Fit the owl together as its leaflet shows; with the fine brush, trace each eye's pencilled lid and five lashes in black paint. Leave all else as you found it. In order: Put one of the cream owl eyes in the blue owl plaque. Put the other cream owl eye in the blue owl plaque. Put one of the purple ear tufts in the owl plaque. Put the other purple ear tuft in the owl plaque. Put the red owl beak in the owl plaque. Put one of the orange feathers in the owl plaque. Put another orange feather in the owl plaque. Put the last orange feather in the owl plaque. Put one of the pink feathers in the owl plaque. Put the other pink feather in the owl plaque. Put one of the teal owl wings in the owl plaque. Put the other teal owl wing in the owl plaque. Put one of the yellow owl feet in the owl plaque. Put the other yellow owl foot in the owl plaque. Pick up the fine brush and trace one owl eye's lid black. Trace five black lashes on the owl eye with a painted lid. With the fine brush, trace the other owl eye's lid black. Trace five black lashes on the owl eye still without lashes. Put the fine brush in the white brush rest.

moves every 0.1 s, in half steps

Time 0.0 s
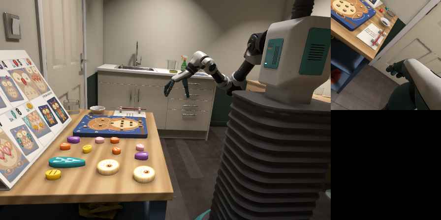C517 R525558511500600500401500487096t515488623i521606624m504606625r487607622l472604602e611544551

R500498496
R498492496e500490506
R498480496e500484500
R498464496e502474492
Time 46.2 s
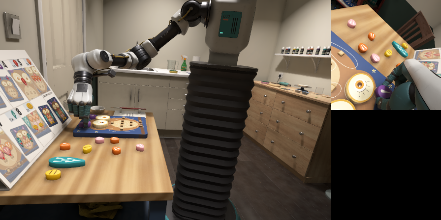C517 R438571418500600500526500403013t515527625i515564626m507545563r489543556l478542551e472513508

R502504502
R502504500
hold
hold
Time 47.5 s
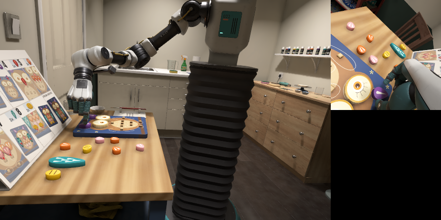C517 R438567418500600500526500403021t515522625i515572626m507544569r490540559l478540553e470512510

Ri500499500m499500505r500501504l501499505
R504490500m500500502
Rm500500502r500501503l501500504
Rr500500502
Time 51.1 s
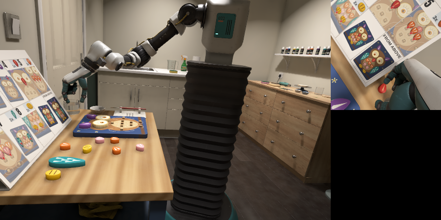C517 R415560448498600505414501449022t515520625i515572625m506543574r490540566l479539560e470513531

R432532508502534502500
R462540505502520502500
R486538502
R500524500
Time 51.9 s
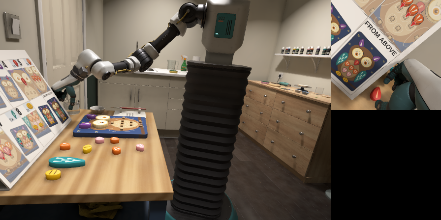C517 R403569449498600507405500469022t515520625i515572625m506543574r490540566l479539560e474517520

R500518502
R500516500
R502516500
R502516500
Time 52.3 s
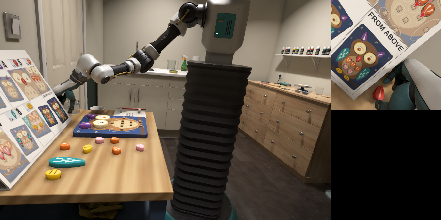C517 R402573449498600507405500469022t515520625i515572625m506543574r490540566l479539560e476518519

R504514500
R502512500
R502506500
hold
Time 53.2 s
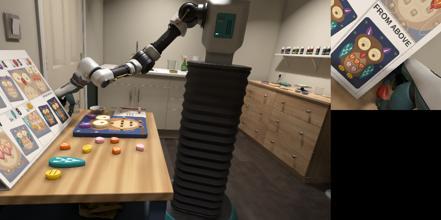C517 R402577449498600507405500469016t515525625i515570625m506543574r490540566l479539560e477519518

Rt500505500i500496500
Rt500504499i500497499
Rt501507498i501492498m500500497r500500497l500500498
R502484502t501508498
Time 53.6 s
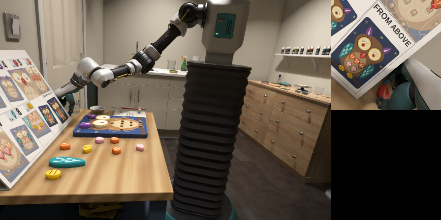C517 R402577449498600507405500469015t515526624i515569625m506543572r490540564l479539559e477519518

R502460502t501509498i501491499m500500497r500500497l501500497
R502430500m500500497r500500497
R502402500i501492498m500500497l501501498
R512394492500496500500m500500497r500500497l500500498
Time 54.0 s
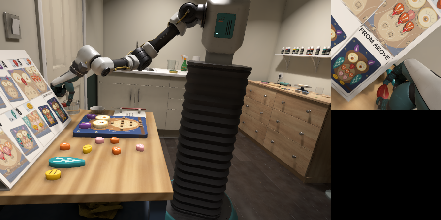C517 R402562449497600507405499469014t515526624i516568625m506543569r490540561l479540556e472516522

R528406483500486500500
R553434463500470500500m500500497r500501497l500500498
R577466446502456498500
R594490434502448498500m500500497r500501498l500501498
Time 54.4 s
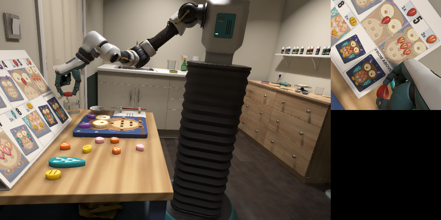C517 R412551443496600506412500452014t515527624i516568625m506543566r490541558l479540554e470513525

R596498431500444500500
R594498428498442500500m500501498r499501498l500501498
R588498424500438500500
R574496416500434500500
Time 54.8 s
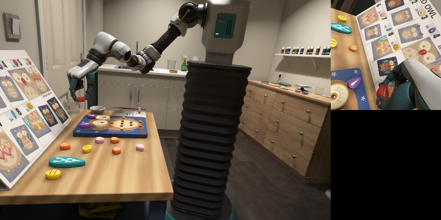C517 R432551426494600505443500418015t515527624i516568625m506544563r490542556l478541551e477519519

R563498408500430498500
R545498401500428498500
R531498399500428500500
R523506405500432500500
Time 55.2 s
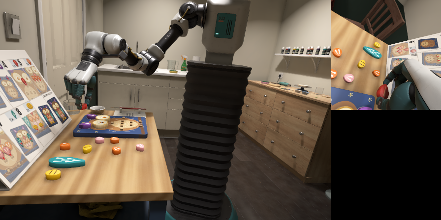C517 R441552406493600502490501401015t515527624i516568625m506544563r490542556l478541551e483519500

R518522416498438500500
R514546436498452500500
R507570468498474502500
R504578494
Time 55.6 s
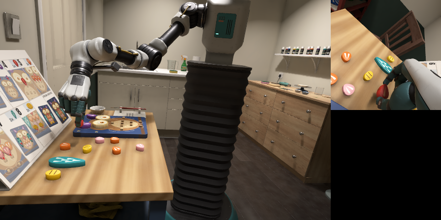C517 R443563394494600499518500402015t515527624i516568625m506544563r490542556l478541551e486511483

R502562506
R502536506
R502512502
hold
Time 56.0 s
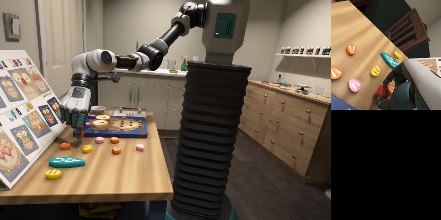C517 R443570395493600499518500402015t515527624i516568625m506544563r490542556l478541551e487511482

R502496502
hold
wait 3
R502494504
hold
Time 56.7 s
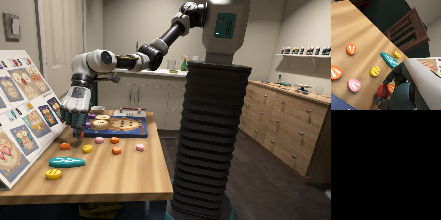C517 R443570395493600499518500402015t515527624i516568625m506544563r490542556l478541551e487511482

hold
hold
R504514504500502500500
R506528504500504500500
R506532504
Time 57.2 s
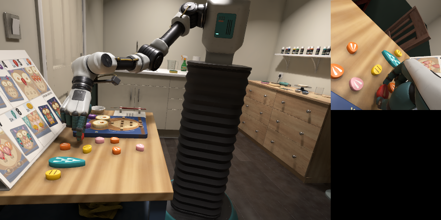C517 R443573396493600499516500401015t515527624i516568625m506544563r490542556l478541551e488512482

R504518500
R502508502
hold
hold
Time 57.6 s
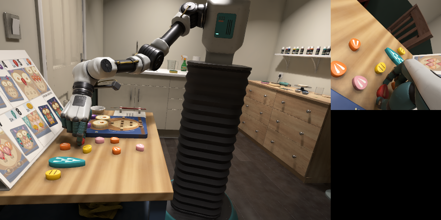C517 R443577395493600499516500401015t515527624i516568625m506544563r490542556l478541551e488511481

hold
Rt501506499i500494499m500501500r500501500l500501500
Rt500502500i500498500m500501500l500501500
Rt500499500i500501500m500499500r500499500l500499500
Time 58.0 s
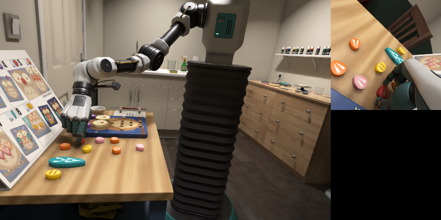C517 R443577396493600499516500401016t515526625i515569625m506545563r490543556l478542551e488511481

Rt500497500i501503500m500499500r500499500l500499500
Rt500496500i500504500
hold
Rt500497500i499500500m500500505r500499504l501499503
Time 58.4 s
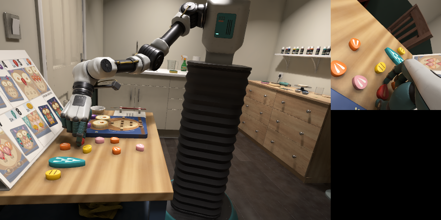C517 R443577395493600499516500401021t515522625i515573625m506544563r490541556l478541551e488511481

Ri500499500m500499507r500499503
R504492502i500500501m500499507r500499507l501498504
R504474502i500501500m500500506l501499505
R502454502500502500500
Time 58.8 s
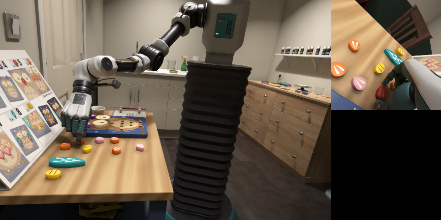C517 R443574395493600499516500401022t515521625i515573626m506543572r490540563l479539557e488512481

R502442502500514500500r500500502
R502446502500528498500m500500501r500500502l500500501
R502466502498546498500m500500501l500500501
R502488502498558498500
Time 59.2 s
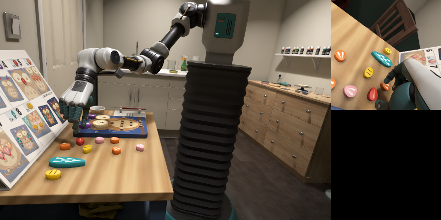C517 R442566396494600500498500400023t515521625i515573625m506543574r490540565l478539559e489515486

R504502502498564498500
R500500502498564498500
R500502502496564498500
R500504502498566498500
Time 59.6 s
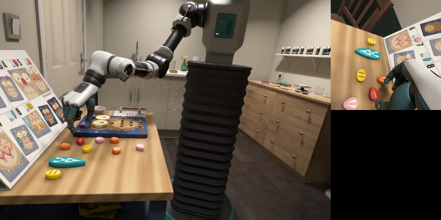C517 R442567396496600501455499411023t515521625i515573625m506543574r490540566l478539559e496520486

R500504502498566496500
R500500502498566498500
R500500502498564498500
R500502502498562498500
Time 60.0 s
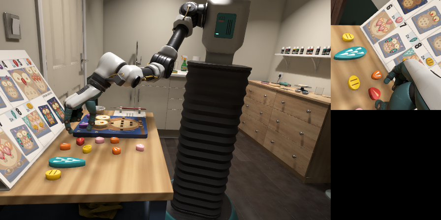C517 R442568396499600501416500445023t515521625i515573625m506543574r490540566l478539559e502519481

R500500502498552498500
R502500502498538498500
R502496502500520500500
hold
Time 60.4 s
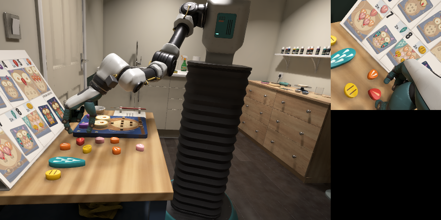C517 R442569396500600500406500465023t515521625i515573625m506543574r490540566l478539559e504516476

R502496502
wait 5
R502496500
hold
hold
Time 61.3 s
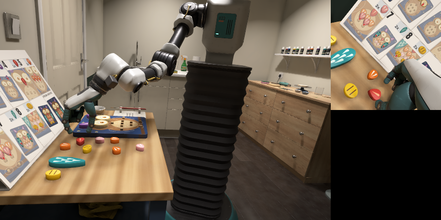C517 R442569396500600501406500465023t515521625i515573625m506543574r490540566l478539559e504516475

hold
R504516504t500501500
R506532504498498500500t500506499i500496499m500500499
R506540506t500502500i500497500m500500501
R504528502t500504499i500497500m500501500
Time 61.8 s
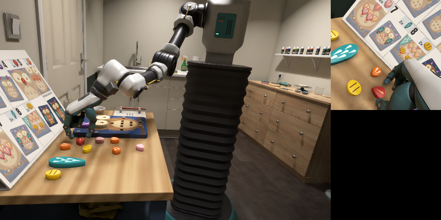C517 R442573396500600500407500464019t515524624i515571625m506543573r490540566l478539559e504516476

R502514502t500499500i500499500m500500501
R502502500
hold
hold
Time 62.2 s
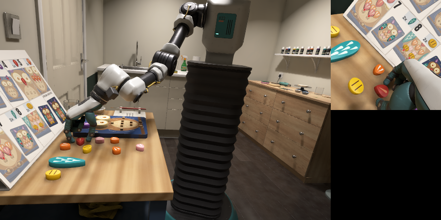C517 R442577396500600500407500464018t515523624i515570625m506543575r490540566l478539559e504516475

hold
Rt500504500i500497500
hold
Rt500504500
Rt500504500i500497500
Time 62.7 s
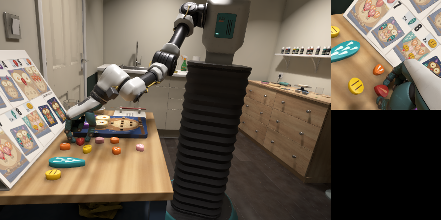C517 R442577396500600500407500464013t515528624i515567625m506543574r490540566l478539559e504516475

hold
Rt500504500i500497500
Rt500501500i500499500
Rt500505499i500495499m500500498r500500499l501501499
Rt501507498i501492498m500500497r500500497l501500497
Ri501493498m500500497l501500497
R502484502t501508498i501492498m500500497r500500497l501500497
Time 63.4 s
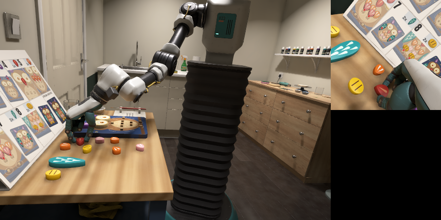C517 R442577396500600500407500464009t515530624i515565625m507543572r490540563l479539557e504516475

R502462502t500508498m500500497r500500497l501500498
R504444510500492500500m500500497l500500498
R511436522500478500500m500500497r500500497l500500498
R517450540502460500500
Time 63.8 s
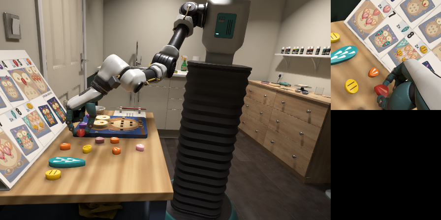C517 R443568398500600500409500458009t515530624i515565625m507543568r490540560l479539554e503519480

R522472557500444500500t501508498m500500497r500501497l500501498
R526490565500434500500
R528496565500432500500m500500497
R528496565500430500500m500501498r500501499l500501499
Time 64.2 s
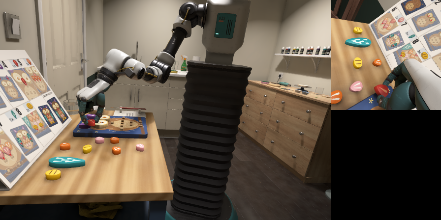C517 R447565408500600500430500429009t515530624i515565625m507543565r490540557l479540552e498528500

R530496565500430498500
R530496565500432498500
R528496567500430498500m500501499r499501499l500501499
R526498565500432498500
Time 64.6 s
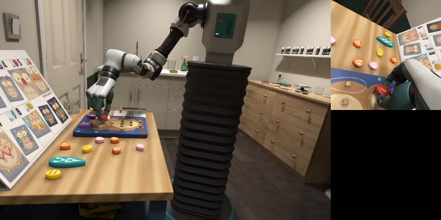C517 R453565423499600500477500403010t515530624i515565625m507545563r490541556l478541551e486526521

R526502563500434498500
R521508549500448498500
R511516526500470498500
R504516508
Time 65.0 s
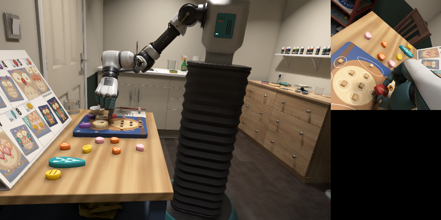C517 R457566433500600500512500401010t515530624i515565625m507545563r490542556l478542551e476519533

hold
R502500500500500500500
hold
hold
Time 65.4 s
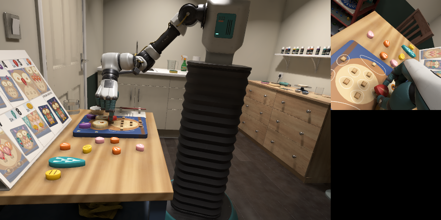C517 R457568433500600500514500401010t515530624i515565625m507545563r490542556l478542551e476519533

hold
hold
R500498496
hold
hold
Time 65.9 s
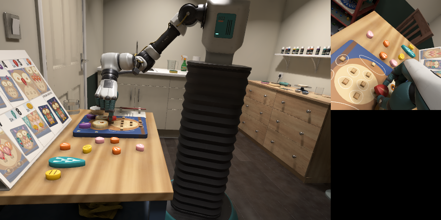C517 R457568433500600500514500401010t515530624i515565625m507545563r490542556l478542551e476519532

hold
R502504502500502500500
R502510504500504500500
R502512502
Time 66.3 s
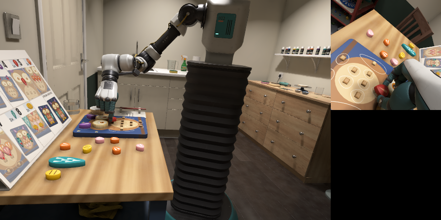C517 R457570434500600500513500401010t515530624i515565625m507545563r490542556l478542551e477520533

R502508500
R502506498
R502506500
R502504500
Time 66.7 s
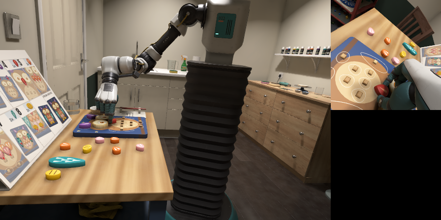C517 R457572433500600500512500401010t515530624i515565625m507545563r490542556l478542551e478521532

R502502500
hold
hold
hold
Rt500504499i501496499
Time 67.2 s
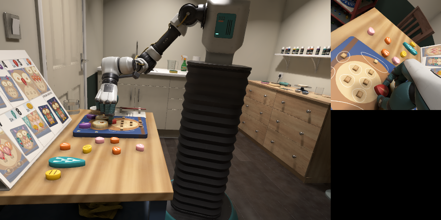C517 R457572433500600500512500401010t515530624i515565625m507545563r490542556l478542551e478521532

Rt499500500i500499500
Rt500498500i500502500
Rt500497500i500503500
hold
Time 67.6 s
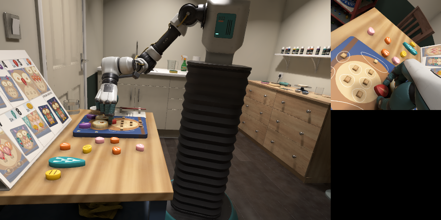C517 R457572433500600500512500401013t515528624i515567625m507545563r490542556l478542551e478521532

R502498500t500497500m500500501r500500501l500500501
R502488500m500499505r500500503l501498504
R502468498r500500503
R492456484500512502500t500499500m500499505r500500503l501499503
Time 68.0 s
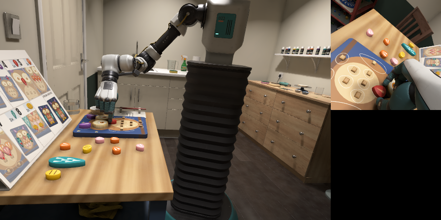C517 R456569433500600500512500401016t515525624i515569625m507544567r490542559l478540554e477520533

R473462459500532500500m500499504l500499502
R456476437500550500500t500499500m500500505r500500502l501499503
R446488423500560500500m500499503r500500502
R444494416500566502500m500500502r500500502l501499502
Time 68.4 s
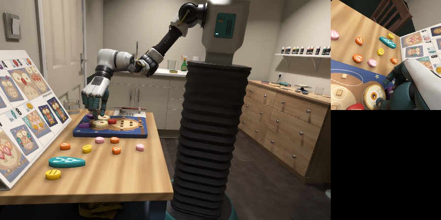C517 R447565420501600500477500403016t515525624i515569625m507543572r490542562l479539557e482523520

R442496412500570502500m499500502r500500502l500500502
R446496417500566502500r500500502
R448494423500560502500r500500502
R458494439500550502500i499500500l500500501
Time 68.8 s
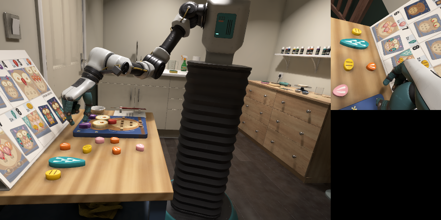C517 R436565404501600500437501422016t515524624i516569625m506543574r490541564l479539559e491522495

R471494457500536502500r500499501
R487496478500522502500r500499501
R496496492
hold
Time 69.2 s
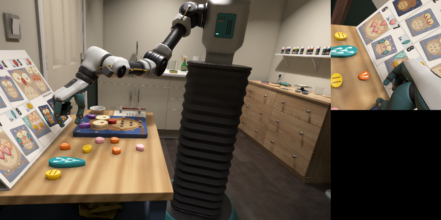C517 R433565399501600500427501431017t515524624i515569625m506543574r490540565l478539560e493517484

Rr500500501
hold
hold
R502496500
B503501500
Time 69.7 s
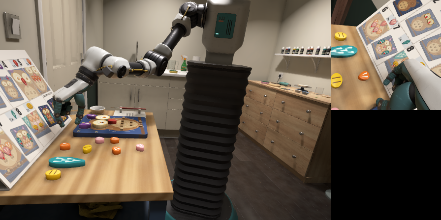C517 R433565399500600500428500431017t515524624i515569625m506543574r490540566l478539560e493517484

B511503500
B522506501
B529509501
B529509502
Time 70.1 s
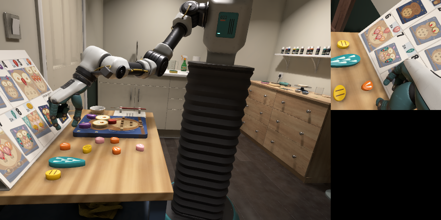C517 R434564390500600500428500431017t515524624i515569625m506543574r490540566l478539560e494517476

B522507501
hold
hold
hold
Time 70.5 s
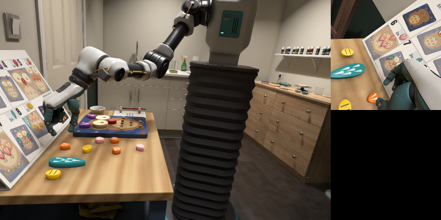C517 R434564385500600500428500431017t515524624i515569625m506543574r490540566l478539560e494518471

hold
hold
hold
hold
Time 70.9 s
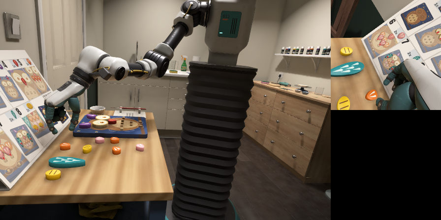C517 R434565385500600500428500431017t515524624i515569625m506543574r490540566l478539560e495517471

hold
hold
hold
R502498504t500498500i500502500
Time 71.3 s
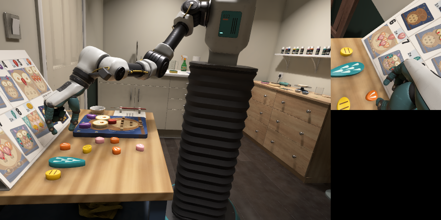C517 R434564385500600500428500431017t515524624i515569625m506543574r490540566l478539560e495517471

R504514502500494500500
R506532502500488500500
R506544504500486500500
R504542504498490502500
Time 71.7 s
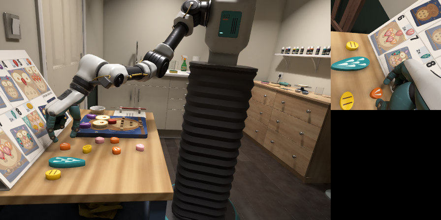C517 R435571386500600501432501426019t515523624i515571625m506543574r490540566l478539560e495518471

R502534504498494502500
R502524502
R502510502
R504500502500500500500
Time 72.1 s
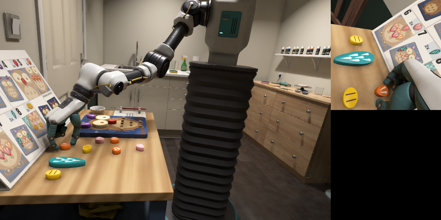C517 R435577386500600500434500424020t515523624i515571625m506543574r490540566l478539560e495518470

hold
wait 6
Rt500505500i500496500
hold
Rt500505500i500496500
